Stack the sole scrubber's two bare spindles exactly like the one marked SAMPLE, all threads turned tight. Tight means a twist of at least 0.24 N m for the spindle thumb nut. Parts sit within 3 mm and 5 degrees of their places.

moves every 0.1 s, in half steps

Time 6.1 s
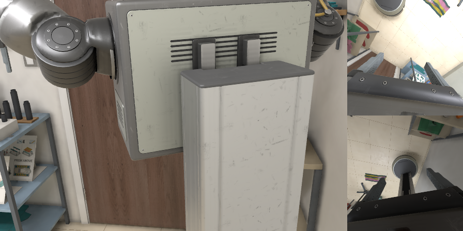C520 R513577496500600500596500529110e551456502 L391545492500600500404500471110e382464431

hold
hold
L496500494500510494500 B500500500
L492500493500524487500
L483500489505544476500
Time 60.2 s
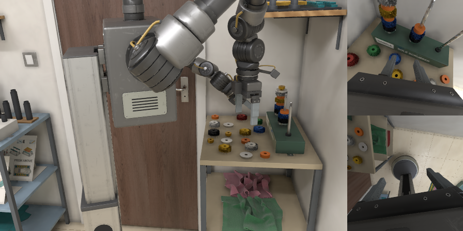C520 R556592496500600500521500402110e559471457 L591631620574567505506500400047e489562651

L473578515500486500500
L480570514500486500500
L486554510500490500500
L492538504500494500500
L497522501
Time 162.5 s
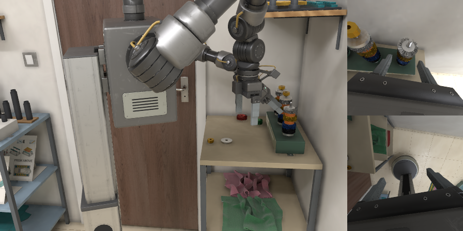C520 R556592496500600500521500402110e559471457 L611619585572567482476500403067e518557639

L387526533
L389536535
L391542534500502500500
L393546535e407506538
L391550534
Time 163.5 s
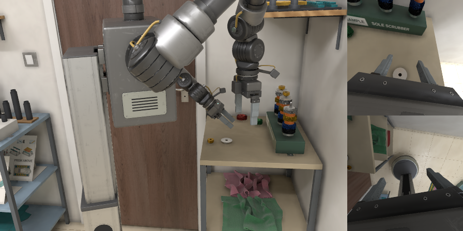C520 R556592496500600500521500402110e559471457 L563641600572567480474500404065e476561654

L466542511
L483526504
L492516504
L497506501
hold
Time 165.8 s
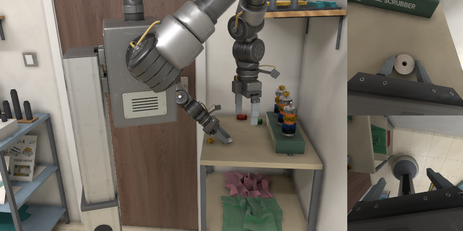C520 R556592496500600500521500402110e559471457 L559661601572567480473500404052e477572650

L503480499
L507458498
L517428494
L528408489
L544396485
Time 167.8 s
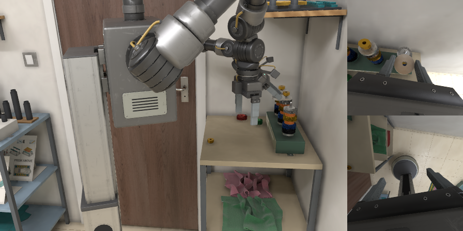C520 R556592496500600500521500402110e559471457 L612603584572567483476501403052e517548641

hold
hold
L500500500
L510498497
L526492495e519488488
L543488488
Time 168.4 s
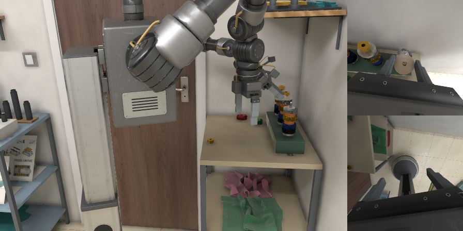C520 R556591496500600500521500402110e559471457 L614602584572567482476500403052e519548640

L552488485
L552502485
L545516489
L528528493
L512528496
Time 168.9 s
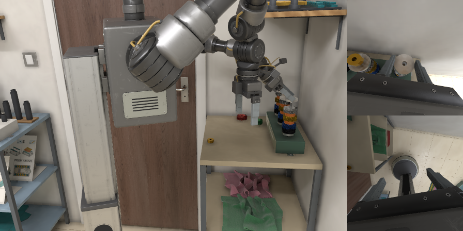C520 R556592496500600500521500402110e559471457 L625605581572567482476500403052e526548633

L503526499
L500528500
L500530500
L500528500
L500520500500500500512
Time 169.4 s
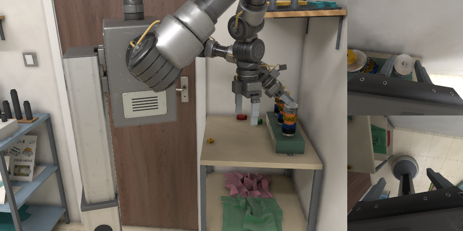C520 R556592496500600500521500402110e559471457 L625612581572567482476500403049e527552632

hold
hold
L500504500
hold
hold
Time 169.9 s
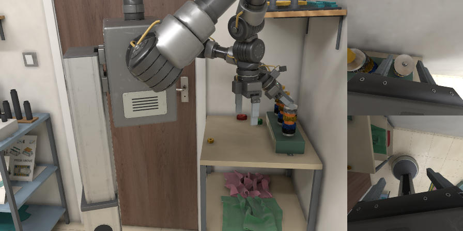C520 R556592496500600500521500402110e559471457 L625613581572567482476501403064e526553632

L489496502
L470492506
L444488513500500500479
L418486520
L397490525498502499500
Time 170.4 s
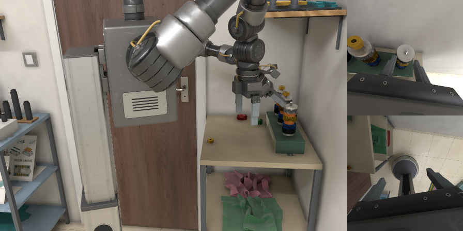C520 R556592496500600500521500402110e559471457 L613611584572567483476501403043e520552638

L387496528498504499500
L383506529500506500500
L383516527499506502500e403494553
L384524525499506502500e402498545
L386530526499506502500e397500541
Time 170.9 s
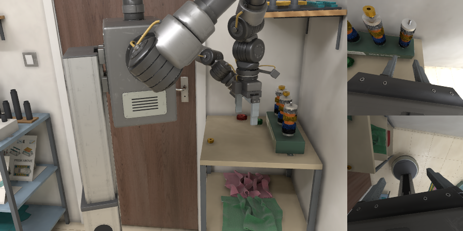C520 R556592496500600500521500402110e559471457 L586613590571567479472500404043e498551651

L386538526500506500500e393504535
L390542527500506500500
L390550525500506500500
L395554525500506500500
L400562522500506500500
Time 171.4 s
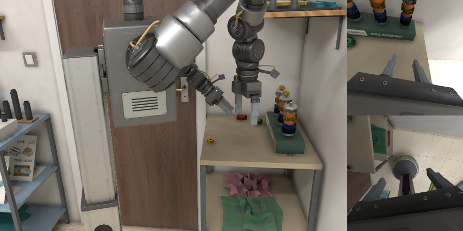C520 R556592496500600500521500402110e559471457 L559625596570567476467500405043e473552657

L404568522500506500500
L413574521500506500500
L427576518500506500500
L446570512
L467556507
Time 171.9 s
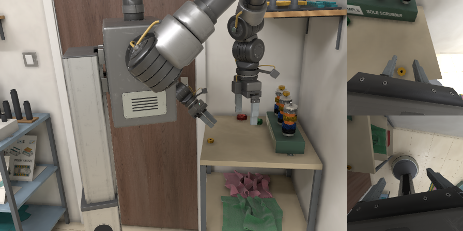C520 R556592496500600500521500402110e559471457 L542641600569567473463500407043e461555657

L484540503
L493524502
L497512501
hold
hold
hold
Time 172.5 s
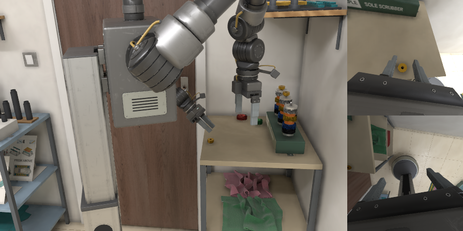C520 R556592496500600500521500402110e559471457 L540646601569567473463500407043e461558656

L499516497
L499536497
L498558499e523536489
L499566502
L500556500
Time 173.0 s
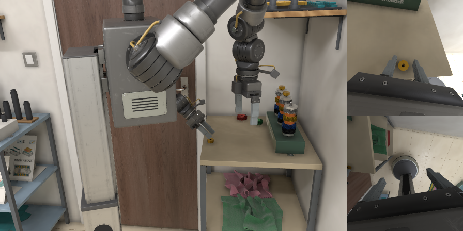C520 R556592496500600500521500402110e559471457 L540655601569567473463500407043e465563655

L498540499
L498518499
hold
hold
L500500500500500500478
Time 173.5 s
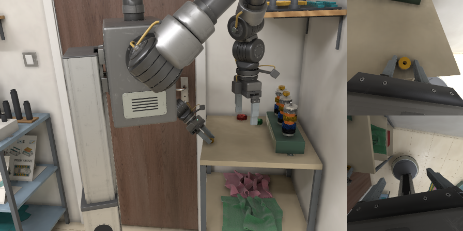C520 R556592496500600500521500402110e559471457 L540660601569567473463500407043e466567653

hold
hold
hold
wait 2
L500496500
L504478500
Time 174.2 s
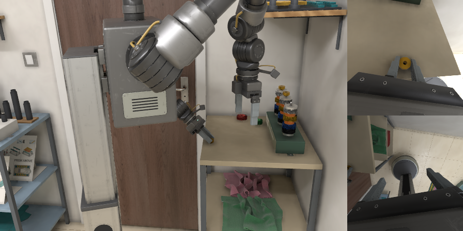C520 R556592496500600500521500402110e559471457 L540660601569567473463500407029e466567653

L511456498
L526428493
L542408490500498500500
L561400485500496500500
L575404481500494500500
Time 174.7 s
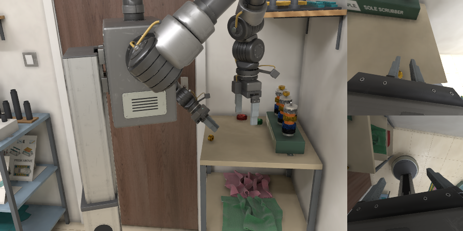C520 R556592496500600500521500402110e559471457 L547643599569567474465500406021e466559656

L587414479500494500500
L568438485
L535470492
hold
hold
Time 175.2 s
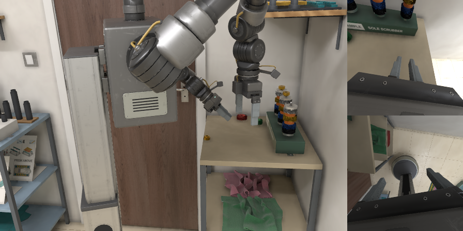C520 R556592496500600500521500402110e559471457 L560631596570567476467500405021e472556656

hold
L489500507498502495525
L475500514494504487500
L459502525489508477500
L443504532489510468500
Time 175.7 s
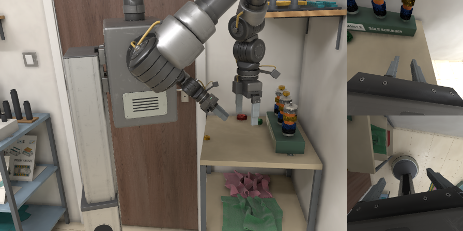C520 R556592496500600500521500402110e559471457 L556631598574561472465499406039e466555657

L434510539486510463500
L433516541485510460500
L436526540483512460500
L439532537482512461500
L443542532481512461500
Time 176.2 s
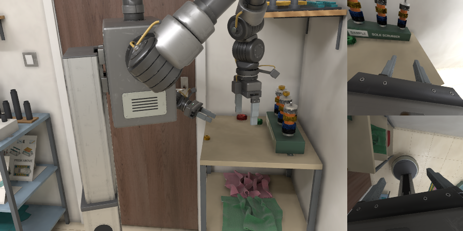C520 R556592496500600500521500402110e559471457 L541636608585532459456500410046e456559656

L447548527480512463500
L456556520481512465500
L467558513482510468500
L483556504487508478500
L494550500492504486500e486590439
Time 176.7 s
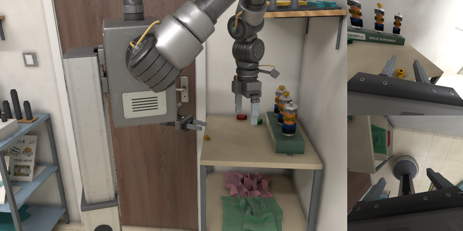C520 R556592496500600500521500402110e559471457 L531648613585502448448500415046e457585644

L501534498e485552460
L501524498e486528475
hold
hold
hold
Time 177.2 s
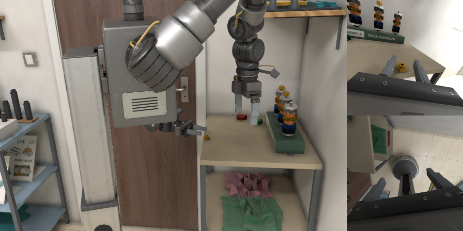C520 R556592496500600500521500402110e559471457 L531653613585500447447500415046e454593638

L513504494
L524510488
L529520485
L526528488
L518530492
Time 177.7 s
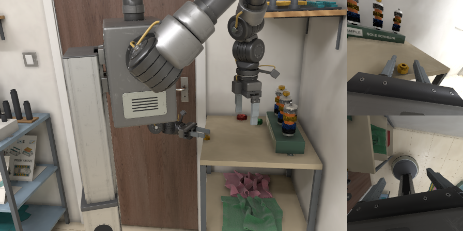C520 R556592496500600500521500402110e559471457 L536657610585499447447500415046e457597635

L510524497499500502474
L503514499
hold
hold
hold
hold
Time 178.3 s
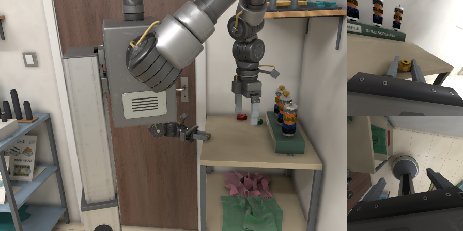C520 R556592496500600500521500402110e559471457 L537660610585500447447500415031e458600632

L502496501
L502478501
L504456500
L508428495
L515406489498500499500
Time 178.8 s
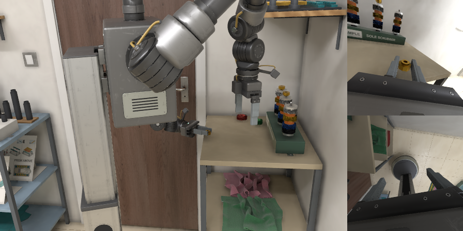C520 R556592496500600500521500402110e559471457 L538651610585500448448500415031e458592639

L523396485486496508500
L530400481470494517500
L536410479452490527500
L540420479439486533500
L545430476429484535500
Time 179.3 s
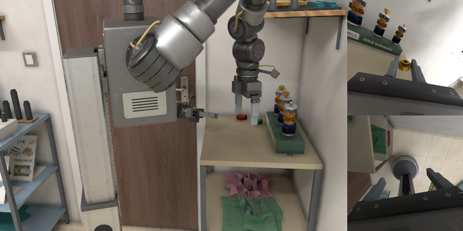C520 R556592496500600500521500402110e559471457 L546629605589500455458462417031e457574650

L550432476425484534500
L553438473424484531500
L557440474424484531500e518496503
L560448471425484530500e526504499
L562450472424484527500
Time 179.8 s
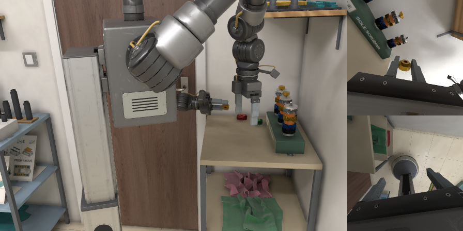C520 R556592496500600500521500402110e559471457 L560615599595500468485412455031e460572651

L565454469423482524500
L567458470421482522500
L571462469420482519500
L573466472419484517500
L573472472420484515500
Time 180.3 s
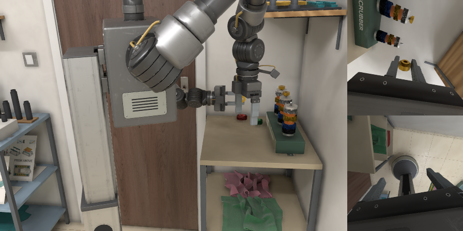C520 R556592496500600500521500402110e559471457 L577606592598499482503402518031e469580647

L574474472420484513500e560544465
L577478471419484512500e567546459
L578480474418482508500e567548452
L577486476419482506500e565550445
L579488476418482503500
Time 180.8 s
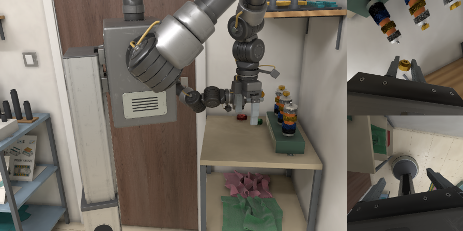C520 R556592496500600500521500402110e559471457 L595601586600499496502435576031e484592636

L580494481418484501500
L582496481419484500500
L582504486423484499500
L581508490430486497500
L577512495450490496500e555516446
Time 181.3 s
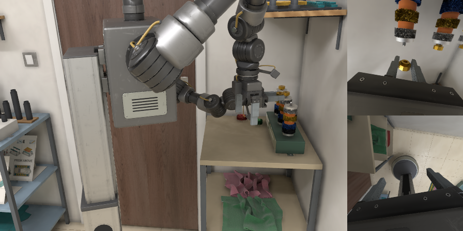C520 R556592496500600500521500402110e559471457 L615602582600500510490492599031e498602620

L567512497472494496500e547504460
L551512500490498498500
L536510501
L521508501
L511504500
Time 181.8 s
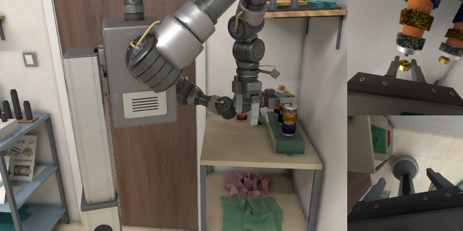C520 R556592496500600500521500402110e559471457 L625604582599500511489500599031e506602614

hold
hold
hold
L500506500
L501514498
L501522498
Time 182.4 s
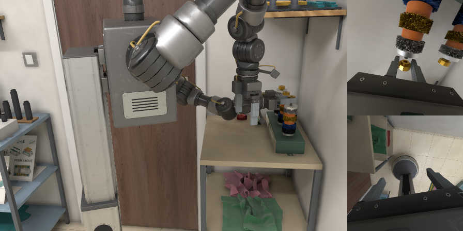C520 R556592496500600500521500402110e559471457 L626606582599500511489500599031e507603613

L501522498
L501518498
L499514497500500500511
L498508499
hold
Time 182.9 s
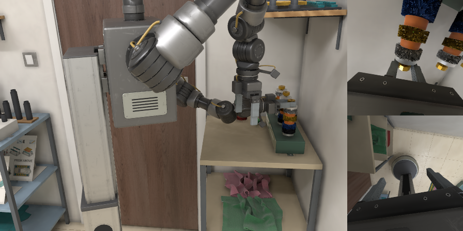C520 R556592496500600500521500402110e559471457 L626610582599500511489500599038e506604611

hold
L498498499
L488492498
L475482497
L461470496
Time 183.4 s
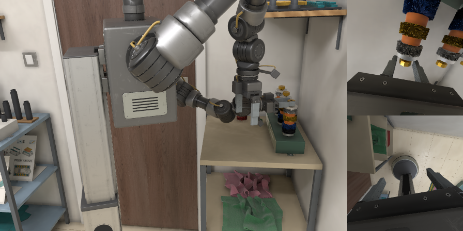C520 R556592496500600500521500402110e559471457 L623608581599500511489500599042e505604612

L455462496
L461468496e483494522
L474476496
L487488500
hold
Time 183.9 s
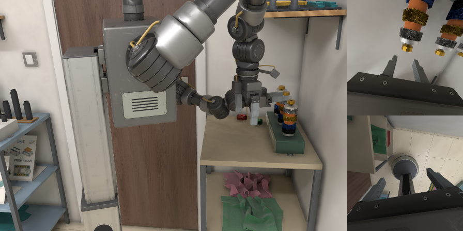C520 R556592496500600500521500402110e559471457 L616602581599500511489500599042e501603617

L500500500
hold
hold
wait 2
R500490500e500490500 L500490500e500490500
R500472500e500474500 L500474500e500474500
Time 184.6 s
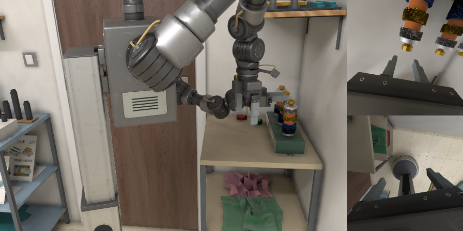C520 R556590496500600500521500402110e559471457 L616601581599500511489500599042e501603616

R500456500e498456499 L500456500e500458500
R498450499e498450499 L498450499e500452500
R498456499e502456501 L498454499e500454500
R500468500e504468501 L498468499e498464499
hold
